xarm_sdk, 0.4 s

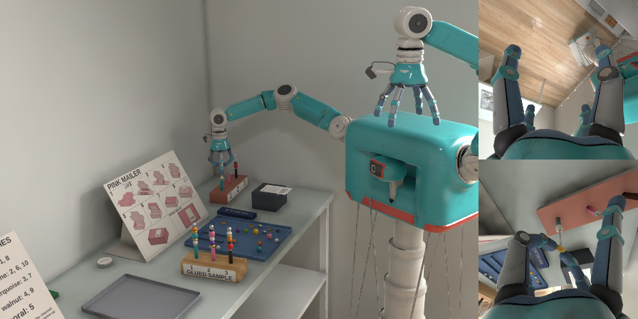R 288 -750 977, -1 0 -100, -85 52 1, 11, tips 0 -12 110, 86 0 116, 0 12 110, -88 0 115. L 401 290 1399, 1 0 -100, 25 -97 1, 126, tips 0 73 123, 73 0 123, 0 -73 123, -73 0 123. Base. Camera 1399 1105 1713, -52 -80 -31, -83 55 -4
right.set_servo_cartesian([288.5, -750.2, 977.3, 179.6, -0.2, -121.4])
right.set_gripper_position(75)
right.move_thumb(0.0, -12.3, 109.9)
right.move_index(86.5, 0.0, 116.4)
right.move_middle(0.0, 12.3, 110.3)
right.move_ring(-88.2, 0.0, 115.3)
left.set_servo_cartesian([401.4, 289.9, 1398.9, 179.6, -0.5, 14.6])
left.set_gripper_position(850)
left.move_thumb(0.0, 72.7, 123.1)
left.move_index(72.8, 0.0, 123.1)
left.move_middle(0.0, -72.8, 123.1)
left.move_ring(-72.8, 0.0, 123.1)
base.move(0.0, 0.0, 0.0)

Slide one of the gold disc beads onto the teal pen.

right.set_servo_cartesian([288.5, -751.4, 979.5, 179.6, -0.2, -121.4])
right.set_gripper_position(56)
right.move_thumb(0.0, -11.3, 109.4)
right.move_index(90.4, 0.0, 113.2)
right.move_middle(0.0, 10.4, 109.3)
right.move_ring(-90.3, 0.0, 113.5)
left.set_servo_cartesian([401.5, 289.9, 1398.9, 179.6, -0.5, 14.6])
